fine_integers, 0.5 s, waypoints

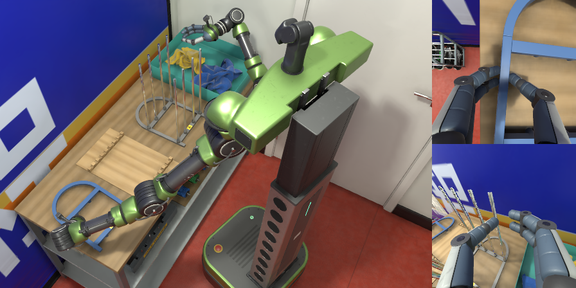R 693 -150 1207, 69 68 -24, 70 -71 0, 17, tips 0 -18 146, 12 16 147, -12 16 147. L 455 692 828, 43 3 -90, 20 -98 7, 13, tips 0 16 146, 12 -14 147, -12 -15 147. Base. Camera -480 871 2496, 41 -44 -80, -70 -71 3
69272,-15048,120678,-20039,-8209,-15671,1671,0,-1763,14554,1152,1618,14670,-1151,1618,14670,45536,69193,82762,30277,3285,6829,1310,0,1555,14609,1151,-1429,14749,-1152,-1501,14709,0,0,0

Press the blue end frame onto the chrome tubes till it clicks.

69278,-15040,120672,-20057,-8202,-15643,1695,0,-1789,14562,1151,1653,14681,-1152,1653,14681,45498,69125,84556,30272,3286,6821,0,0,-2200,11963,1151,1705,12911,-1152,1539,12971,3,-24,-2
